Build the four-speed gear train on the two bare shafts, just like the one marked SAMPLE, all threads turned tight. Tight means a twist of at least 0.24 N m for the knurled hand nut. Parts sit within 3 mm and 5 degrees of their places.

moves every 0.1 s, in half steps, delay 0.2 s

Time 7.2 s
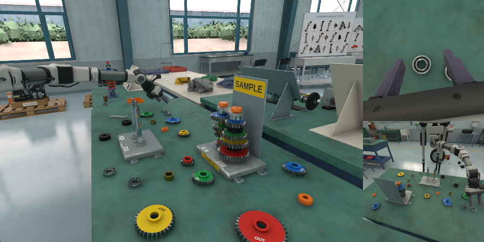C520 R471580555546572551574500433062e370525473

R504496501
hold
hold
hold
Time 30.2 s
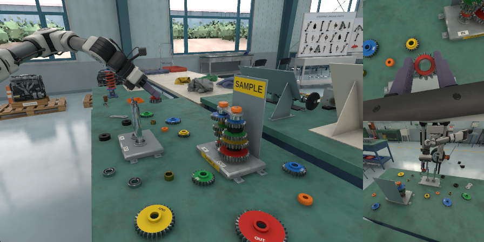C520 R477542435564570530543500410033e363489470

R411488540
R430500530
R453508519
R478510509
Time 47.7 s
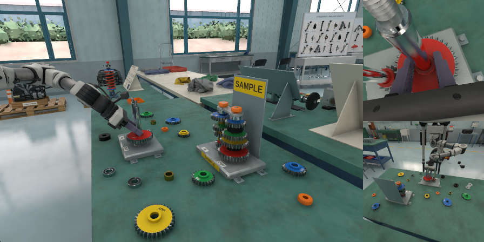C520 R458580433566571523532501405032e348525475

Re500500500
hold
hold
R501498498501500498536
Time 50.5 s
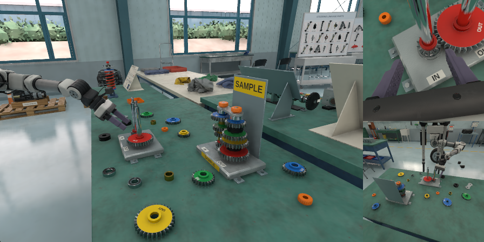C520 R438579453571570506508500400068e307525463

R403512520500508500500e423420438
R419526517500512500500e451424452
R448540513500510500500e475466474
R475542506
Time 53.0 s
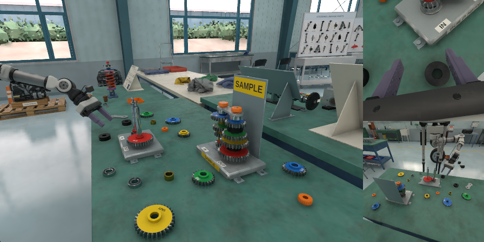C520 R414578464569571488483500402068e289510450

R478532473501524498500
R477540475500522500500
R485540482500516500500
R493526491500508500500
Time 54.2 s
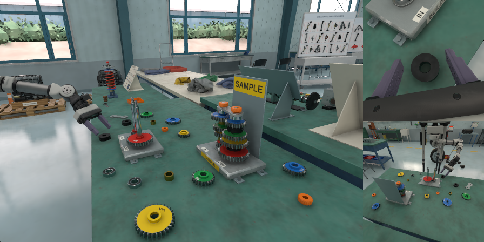C520 R410589458566571474463500407068e287523448

R500526500
R500510500
hold
hold
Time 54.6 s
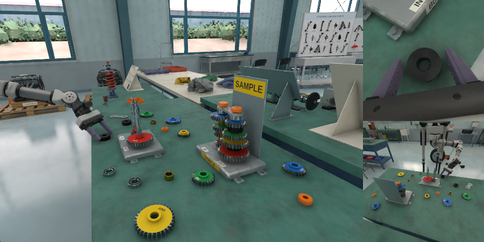C520 R411595459566570473463500407068e289527449

R500500500500500500460
R500500500500502500460
R500500500500502500460
R500500500500500500460
R500500500500500500460
R500500500500500500490
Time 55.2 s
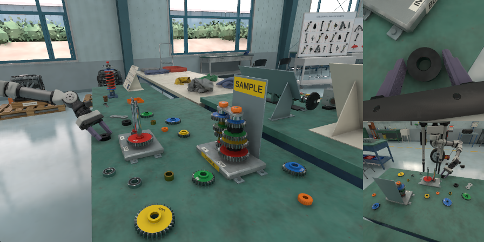C520 R411595459566571473462500408051e289528449

R503488499500498500490
R508466496500496500490
R516438491500492500500
R527416484500486500500
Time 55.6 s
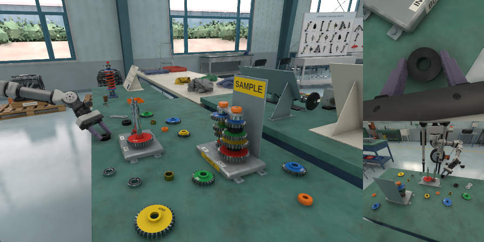C520 R411595459566571473462500407051e289527449

R537404480500480500500
R544402478500476500500
R547406477498474499500
R549408477498474499500e544380508
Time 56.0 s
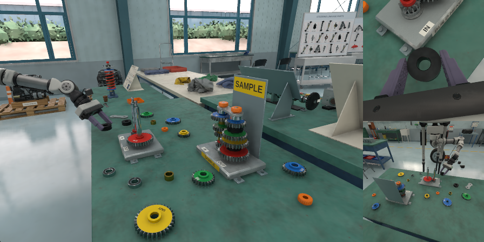C520 R416579456568571480472500404051e290513451

R549408475500474500500e543408505
R552408474500474500500e536454511
R556412476498472499500e537494522
R559414479498468499500e550504533
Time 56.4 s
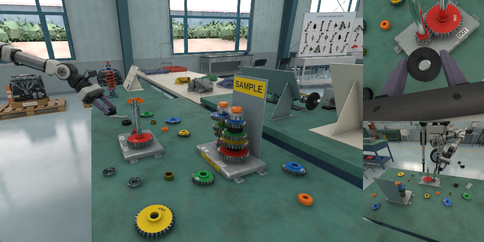C520 R426560452570571493490501401051e299490453

R565424475500466500500e572498543
R573438465500466500500e603492550
R579462454498466499500e629494554
R578488443498466499500e652504551
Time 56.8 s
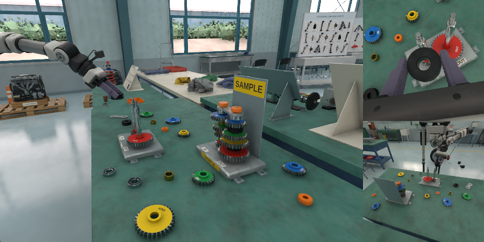C520 R439542447570571508511501401051e309488460

R569508444501472498500e651520540
R551520455501480498500e619518524
R531520473500486500500
hold
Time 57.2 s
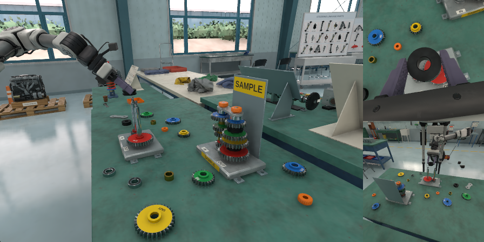C520 R455538436567571523533500406051e338489470

R501502496
hold
hold
hold
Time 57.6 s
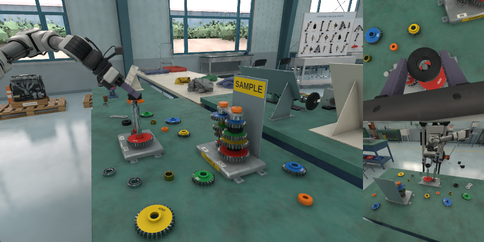C520 R459541433565571528539500408051e348489471

hold
R500500500
R500502500
hold
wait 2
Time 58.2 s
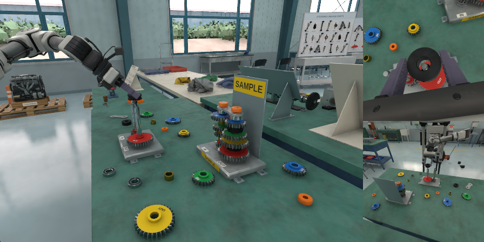C520 R459541433565571528539500408051e348490471

R499520502
R500542506
R501550504
R499548502
R500560500
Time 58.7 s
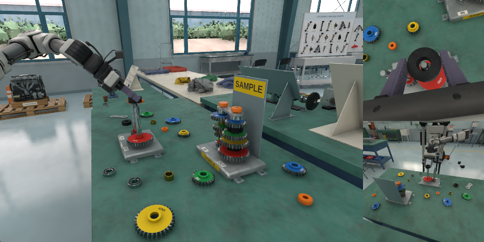C520 R459546433565571528539500408051e349492472

R500578500e513548511
R500598500498500499500e516562510
R500604500e514574509
R500594500e512568507
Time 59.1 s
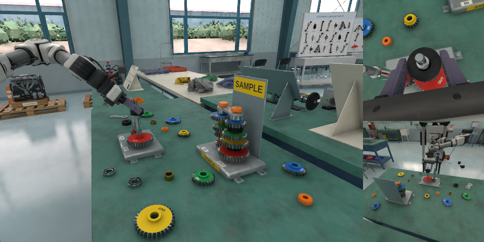C520 R459559433565571528539501408051e351500474

R500570500e510554502
R498538499e507530498
R498512499e503510499
Re500494500
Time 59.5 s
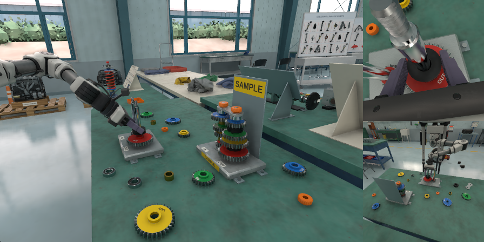C520 R459578433565571527538500408051e354514475

hold
R500500500500500500512
hold
hold
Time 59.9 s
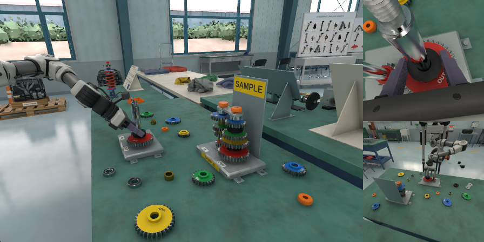C520 R459579433565571527538500408051e354515475

hold
hold
hold
R500496500
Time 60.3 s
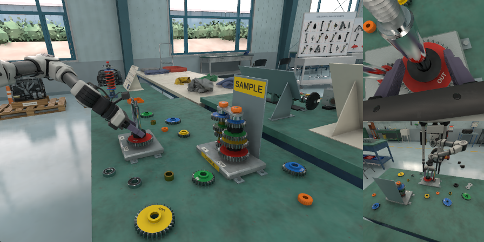C520 R459579433565571527538500408063e354515475

R508476501
R516452504
R526424505e513444494
R530406505e517430489
R535396502500498500500
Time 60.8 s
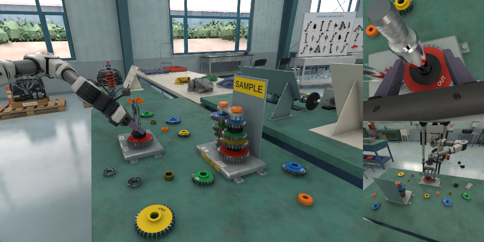C520 R460575434565571527538500408063e355512475

R537398499
R537408492500496500500
R533424485500494500500
R527456474500494500500e546466485
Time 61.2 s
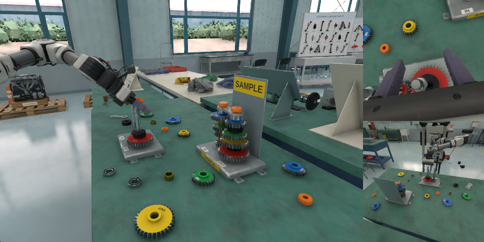C520 R467554434565571528539500408063e358498473

R520490463500492500500
R519520443500492500500
R518536421500492500500
R520540405
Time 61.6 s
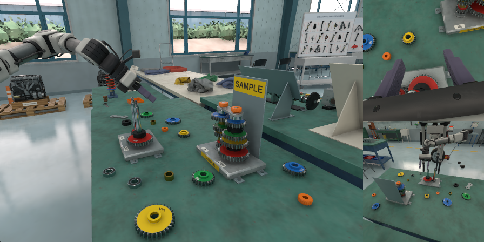C520 R473544429564571531544500410063e367491470

R524538400502500501500
R528538400500504500500
R534538402500506500500
R538540403500508500500e595524443
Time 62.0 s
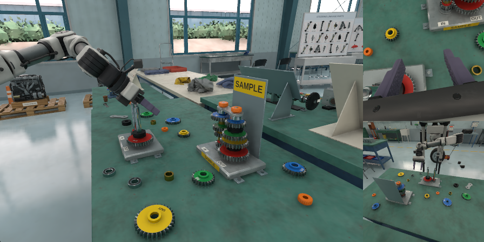C520 R477551411563571533547500411063e388494464

R540546408500508500500e588524441
R535562421500508500500
R529580438
R519596460498504499500
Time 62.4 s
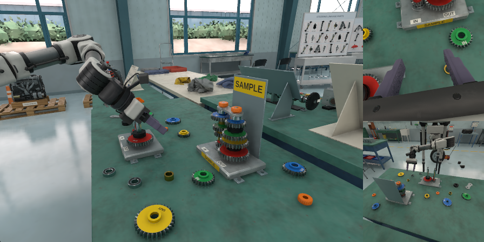C520 R485560391564570530542500409063e408499453

R512600474
R505586487
R502564494500502500500
R500534500e503514497
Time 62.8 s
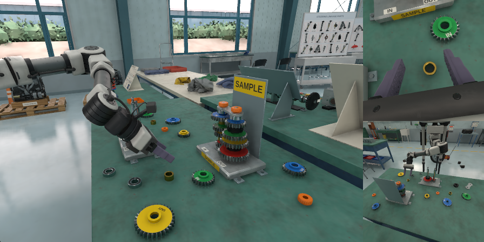C520 R489576382565570528540500408063e418511446

hold
R500500500
hold
R500502500
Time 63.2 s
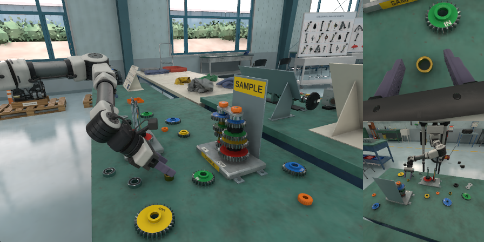C520 R490587381566570528539500408063e419515444

R503512503
R506526507
R507532505
R504530501
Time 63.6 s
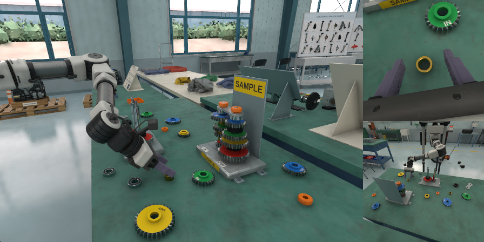C520 R490588381566570528539500408063e419516444

R500518500
hold
hold
hold
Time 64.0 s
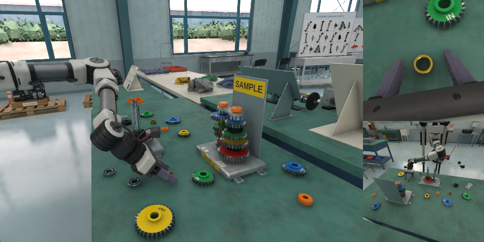C520 R491594382565570528539500408063e420519444

R500500500
R500500500499498502460
R500500500499498502460
R500500500500500500460
hold
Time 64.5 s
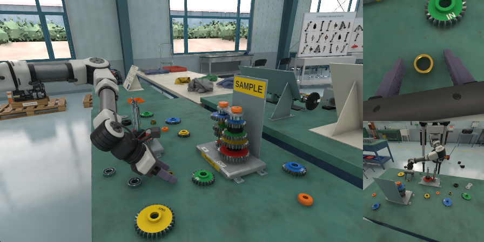C520 R491594382565571528539500408063e420519444

R500500500500500500460
R500500500500500500460
R500500500500500500468
hold
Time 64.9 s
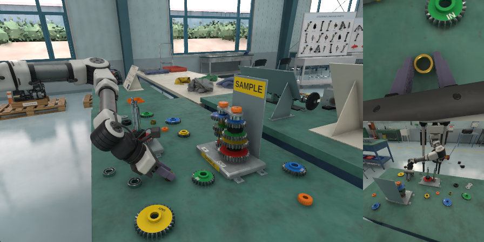C520 R491594382565571528539500408029e420519444

R499496502
R497476508
R492450516
R483428534500502500500e467442533
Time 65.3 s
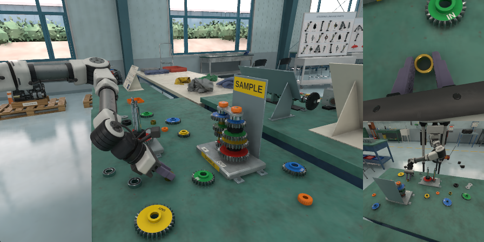C520 R490593382565571528539500408029e420519444

R473418550
R468416563500502500500
R466422570500504500500
R467424573
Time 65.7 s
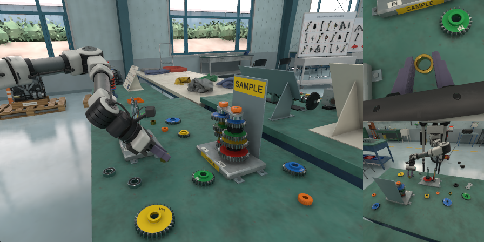C520 R486578390565571527538500408029e413509450

R467426573501504498500e404436546
R467426573e401438538
R468426576502504501500
R470426576
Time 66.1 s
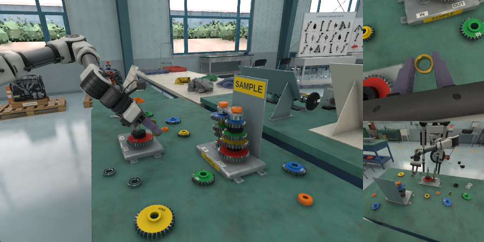C520 R479563405566570525536500407029e395497462

R472428577500504500500e390494534
R469430580e389508530
R463436582e385500522
R455448583e387486507
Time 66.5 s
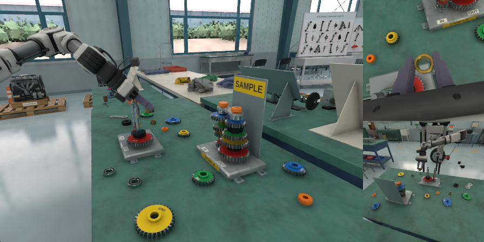C520 R473548420566571524534500406029e373489468

R444464584501498498500e382492502
R434484582501494498500
R429500576500492500500
R441514557
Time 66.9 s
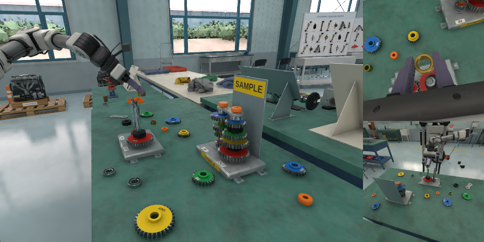C520 R463538438567570524534500406029e349489471

R460520539500494500500
R480514520
R493506508
hold
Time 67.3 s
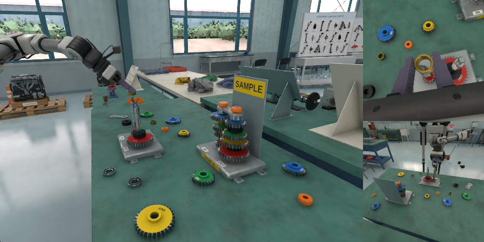C520 R452541449566570527539500408029e331492470

hold
R501518504
R501536509
R502544507
